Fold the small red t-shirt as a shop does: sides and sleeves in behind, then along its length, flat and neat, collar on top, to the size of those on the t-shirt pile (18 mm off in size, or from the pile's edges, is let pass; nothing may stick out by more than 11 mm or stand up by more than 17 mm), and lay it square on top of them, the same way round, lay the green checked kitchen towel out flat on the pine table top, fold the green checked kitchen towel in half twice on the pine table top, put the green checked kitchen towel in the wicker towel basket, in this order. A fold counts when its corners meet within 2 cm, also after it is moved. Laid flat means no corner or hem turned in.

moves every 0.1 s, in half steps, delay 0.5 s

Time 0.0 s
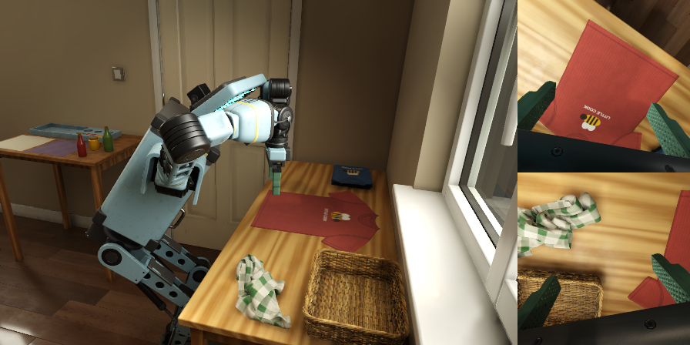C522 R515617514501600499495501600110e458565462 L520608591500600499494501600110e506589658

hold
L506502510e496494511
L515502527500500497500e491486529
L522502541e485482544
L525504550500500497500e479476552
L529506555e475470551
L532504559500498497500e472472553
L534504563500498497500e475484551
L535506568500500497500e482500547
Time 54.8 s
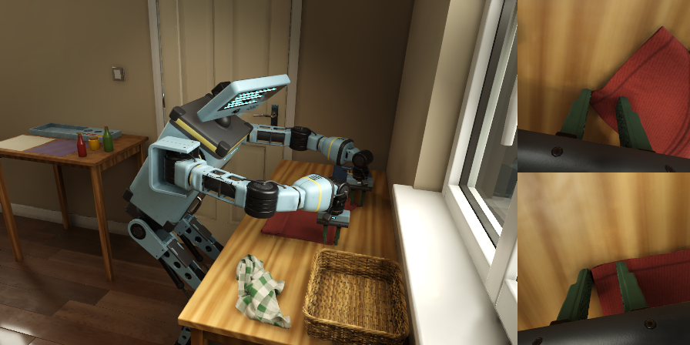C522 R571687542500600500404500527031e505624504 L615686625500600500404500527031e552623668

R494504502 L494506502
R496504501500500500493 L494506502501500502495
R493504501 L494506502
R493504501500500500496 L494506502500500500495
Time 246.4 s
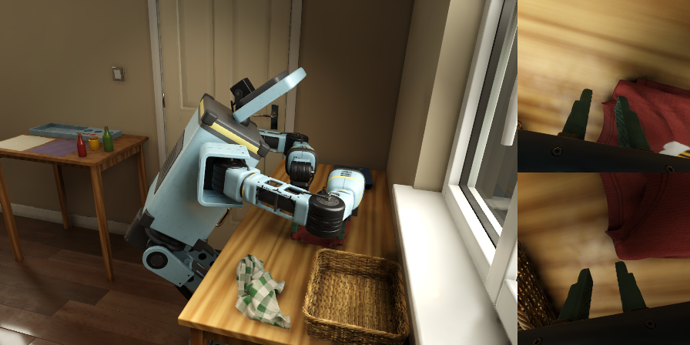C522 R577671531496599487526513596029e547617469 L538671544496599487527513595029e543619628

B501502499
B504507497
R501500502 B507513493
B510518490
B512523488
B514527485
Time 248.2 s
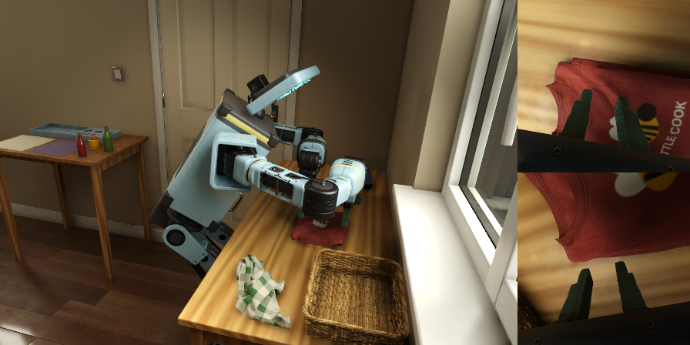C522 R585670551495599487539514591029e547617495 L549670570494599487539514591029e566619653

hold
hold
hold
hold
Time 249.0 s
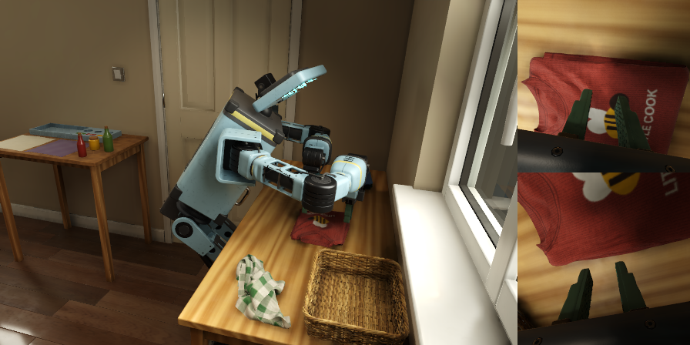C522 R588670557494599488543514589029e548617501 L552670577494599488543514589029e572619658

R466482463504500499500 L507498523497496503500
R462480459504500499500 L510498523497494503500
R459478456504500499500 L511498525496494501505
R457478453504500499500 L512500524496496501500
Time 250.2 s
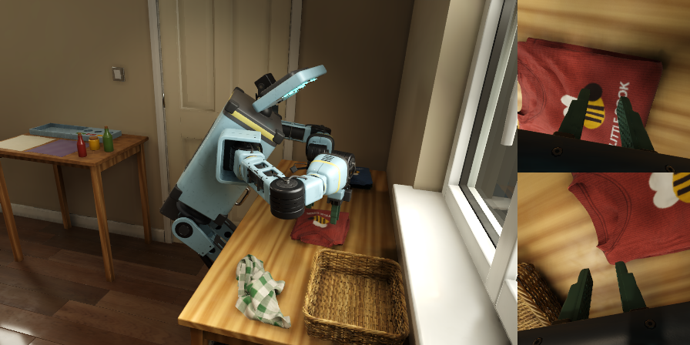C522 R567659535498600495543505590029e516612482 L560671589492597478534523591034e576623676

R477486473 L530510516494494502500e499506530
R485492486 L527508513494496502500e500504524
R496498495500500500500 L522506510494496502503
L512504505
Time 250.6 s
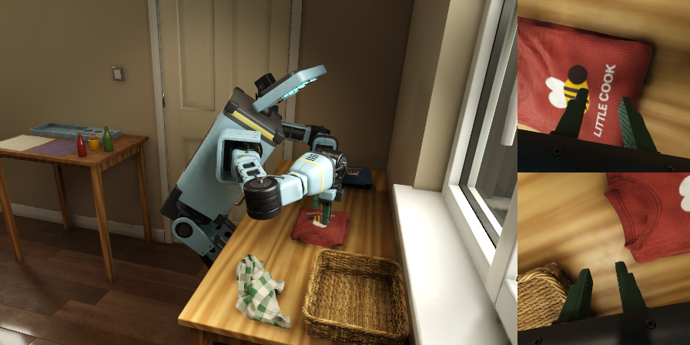C522 R559655525499600498543502590029e500611479 L568673593491596472530529591038e576626684

L504502502
hold
hold
hold
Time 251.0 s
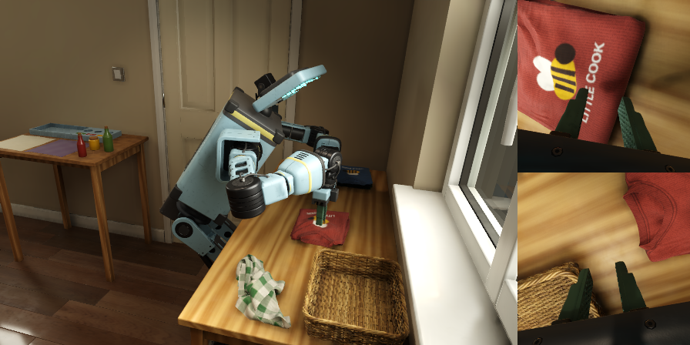C522 R555653522500600500543500590029e494610479 L573675596491594467526534590041e576628690

hold
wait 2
R499500498 L499500498
hold
L499500498
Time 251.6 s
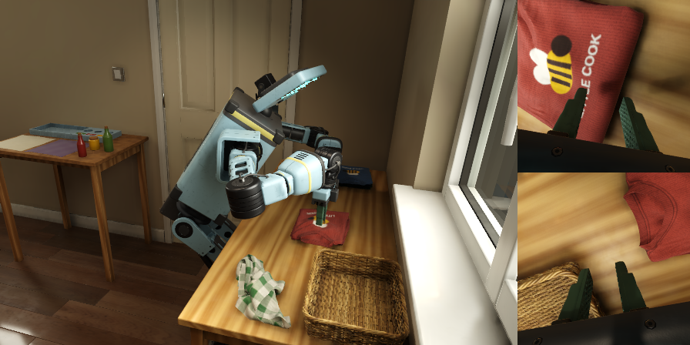C522 R555653522500600500543500590029e494610479 L574675596491594467525534590041e576628690

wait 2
L500506500
L500512500
L500518500
L501522502
L501522502
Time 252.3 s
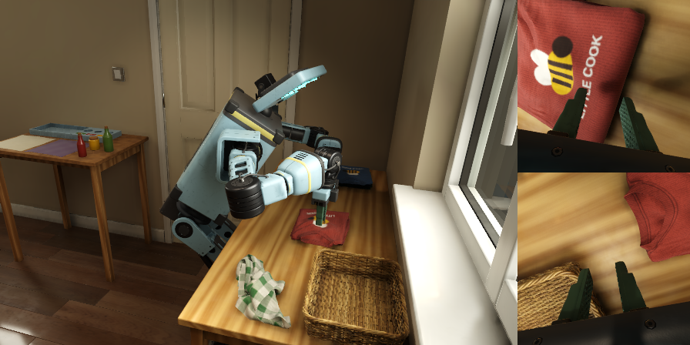C522 R555653521500600500543500590029e493610479 L574675596491594467525534590041e576628690

L500522500
L500520500
L500514500500500500494
L500508500
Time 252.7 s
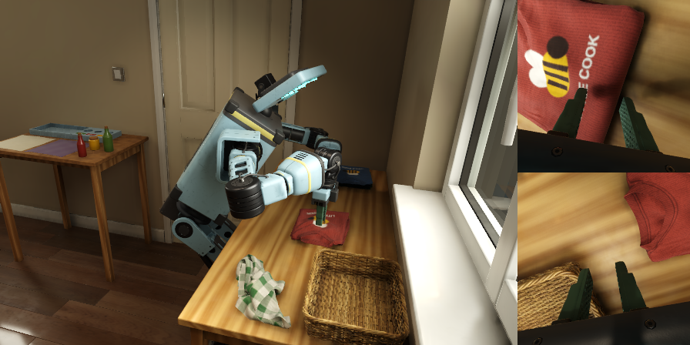C522 R555653521500600500543500590029e493610479 L574680596491594467526534590041e576630690

L499506498500500500494
L499504496
L499502496500500500490
L498502494500500500490
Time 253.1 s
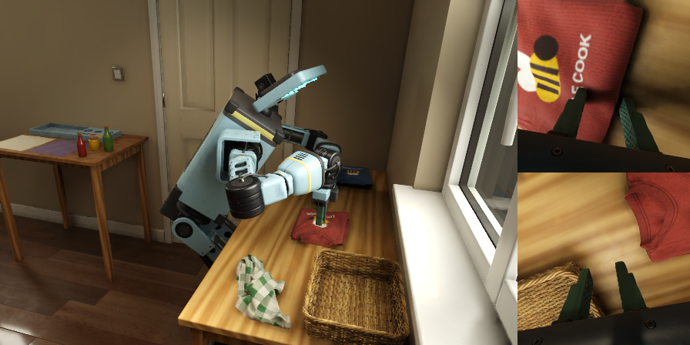C522 R555653521500600500543500590029e493610479 L574683596491594467525534590035e575633690

L498502494500500500497
L498500494
L498500494500500500495
L499498493
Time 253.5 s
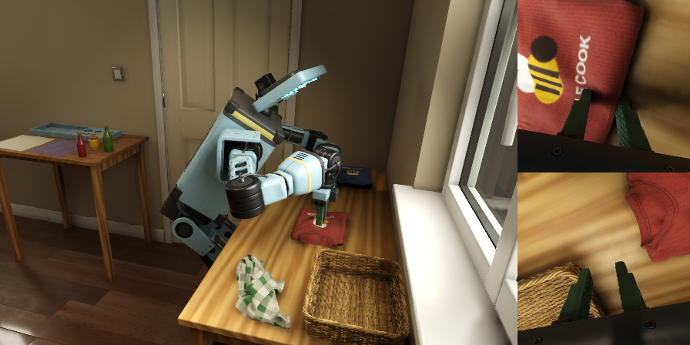C522 R555653521500600500543500590029e493610479 L573684595491594467525534590020e575633690

L499498496500500500497
L499498496
hold
hold
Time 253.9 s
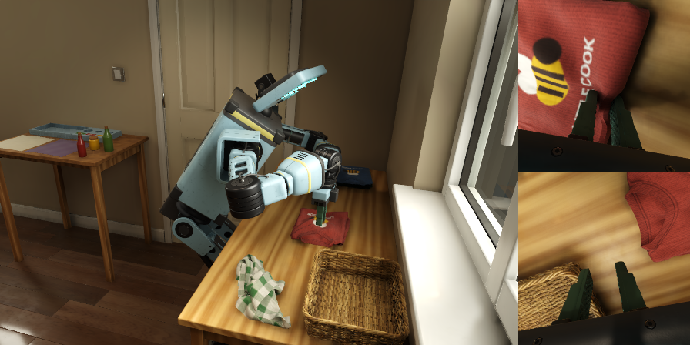C522 R555653521500600500543500590029e493610479 L573684594491594467525534590012e575633688

L500500500500500500497
L499498498500500500497
hold
hold
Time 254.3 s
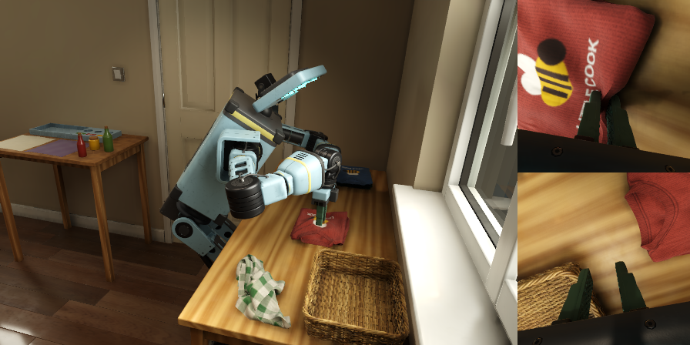C522 R555653521500600500543500590029e493610479 L573684593491594467525534590009e575633687

L502500499
L502500499500500500490
hold
hold
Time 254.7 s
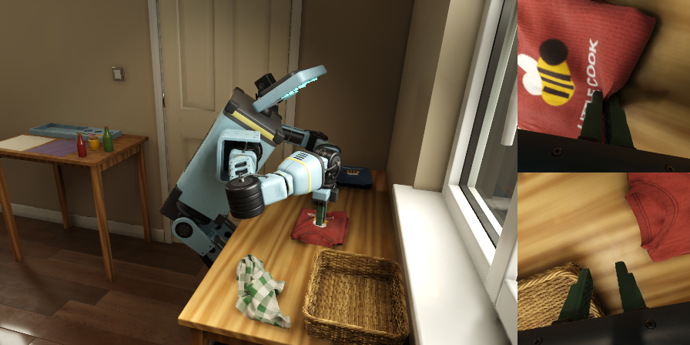C522 R555653521500600500543500590029e493610479 L573684593491594467525534590005e575633687

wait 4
L500502500
hold
hold
hold
L511498504500506500500
L524494506500514500500
L532492507500518500500
L535492507500518500500e503484497
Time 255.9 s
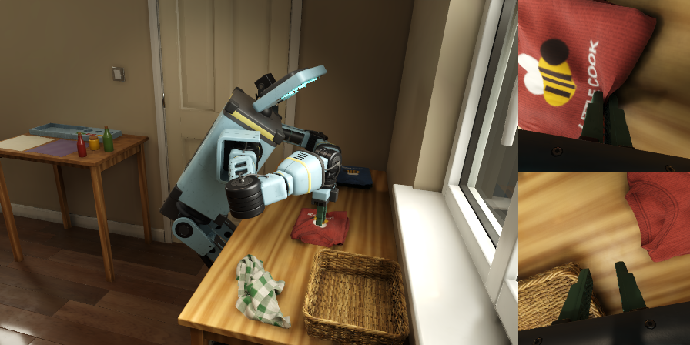C522 R555653521500600500543500590029e493610479 L573684593491594467525534590004e575633687

L535494507500518500500
L535496507500518500500
R500502500 L536500508500518500500
L540500510500518497500
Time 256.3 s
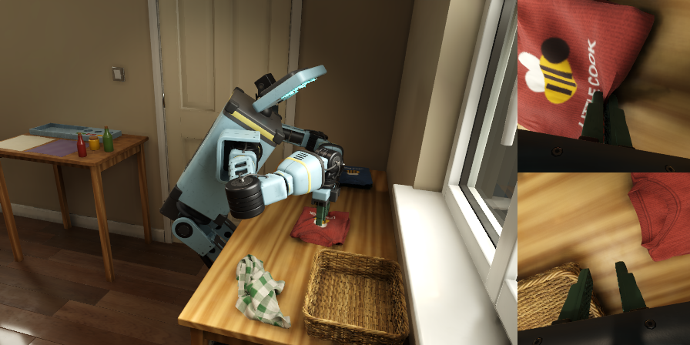C522 R555653521500600500543500590029e493610479 L577683594488594468533534588004e575632687

L542500512500518497500
L543500516500518500500
L544500517500516500500
L544500517500514500500
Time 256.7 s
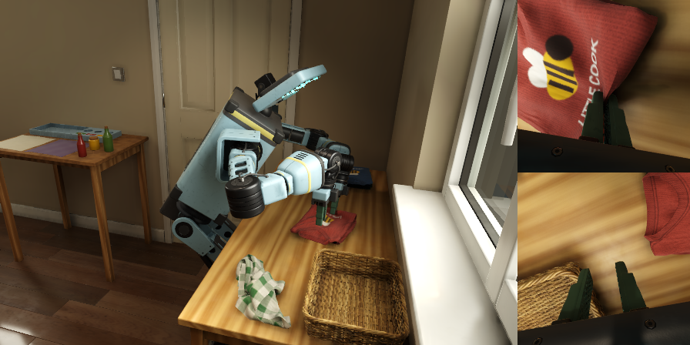C522 R555653521500600500543500590029e493610479 L585682595483594470545534582004e575630686

L544500520500514500500
L542500524502512499500
L543500526502508499500
L543500529500506500500
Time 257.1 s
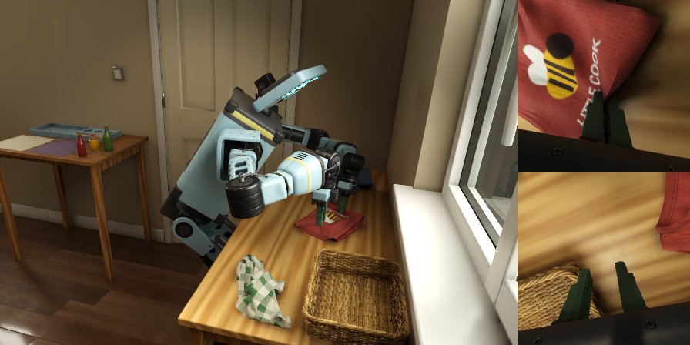C522 R555653521500600500543500590029e493610479 L595682599480594472556534576004e576630684

L542500533499506498500
L540500537
L537500540e505488512
L534498539500498500500
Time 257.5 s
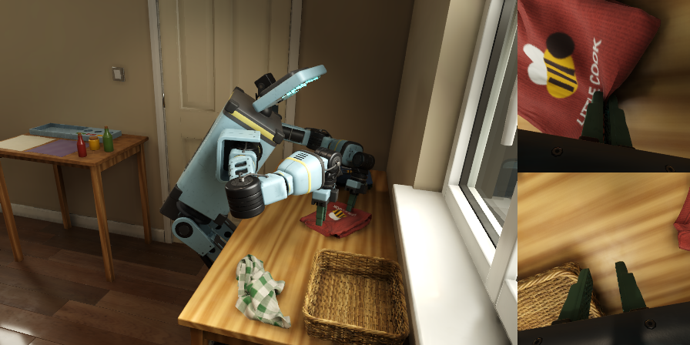C522 R555653521500600500543500590029e493610479 L605682605477594475562534570004e576629683

L530500541500496500500
L527500543500494500500
L522500544500492500500
L521496546500492500500
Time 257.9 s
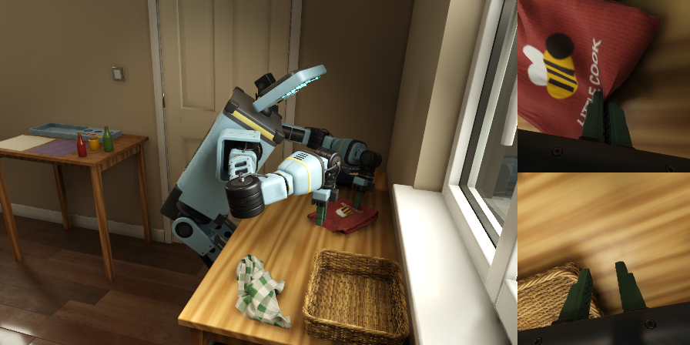C522 R555653521500600500543500590029e493610479 L613682612477594475564534569004e576628684

L517490544500492500500
L514484544503490500500
L512480545501490502500
L512478545500490500500
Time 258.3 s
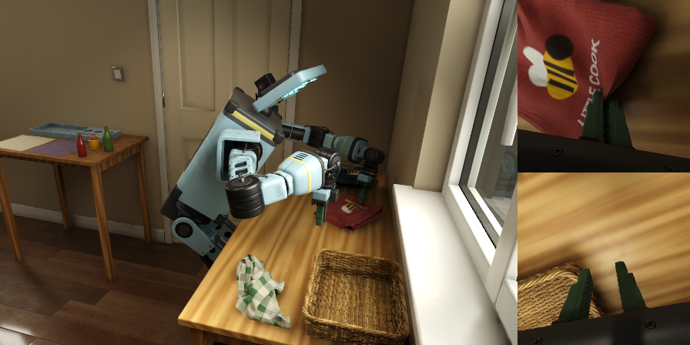C522 R555653521500600500543500590029e493610479 L619682621478594473561534572004e576627690

L509476545500488500500
L507476542500488500500e496484541
L506478537500490500500
L506478534500492500500
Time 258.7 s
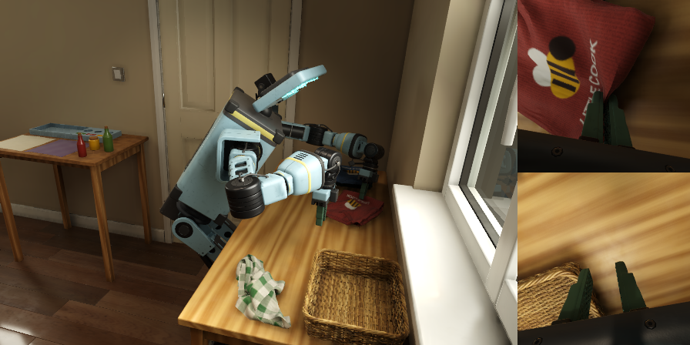C522 R555653521500600500543500590029e493610479 L622678631480594473555534576004e576626697

L506478534500492500500
L504478536500492500500
L505480533500492500500
L502482527500494500500
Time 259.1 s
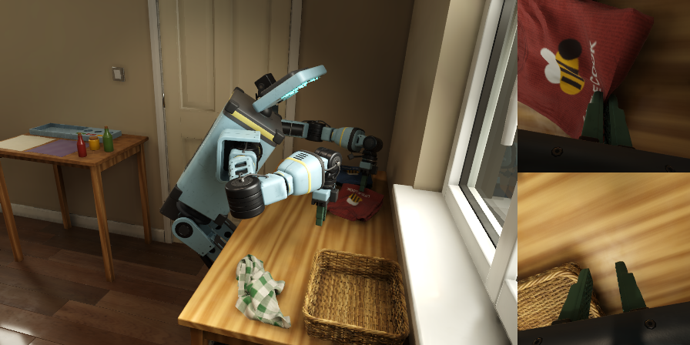C522 R555653521500600500543500590029e493610479 L624673640482594471549534580004e575623706

L500490516
hold
hold
hold
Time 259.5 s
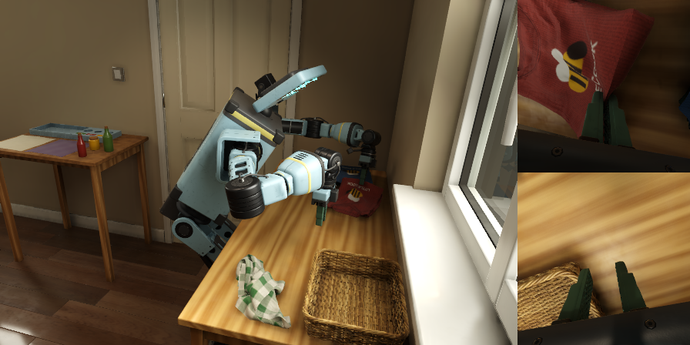C522 R555653521500600500543500590029e493610479 L625668649485594470543534583004e573621712

hold
hold
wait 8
L502498511500496500500
L503496521501494502500
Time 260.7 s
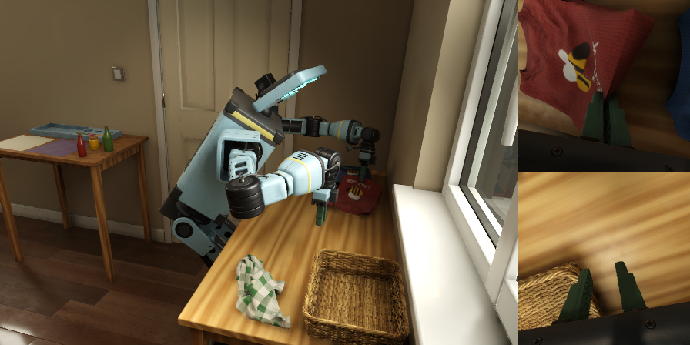C522 R555653521500600500543500590029e493610479 L625667650485594470543534584004e573621714

L504496526503494500500
L504496529502494499500
L503494531502494499500
L503494534502494499500e493490522
L504496536504494499500
L504496536504494499500
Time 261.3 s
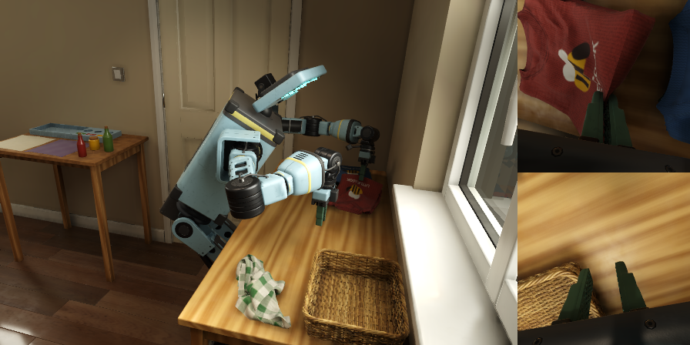C522 R555653521500600500543500590029e493610479 L626667654486594470540533586004e572621716

L504496536503494500500
L504494539502494499500
L504494541503494497500
L504494541504494499500
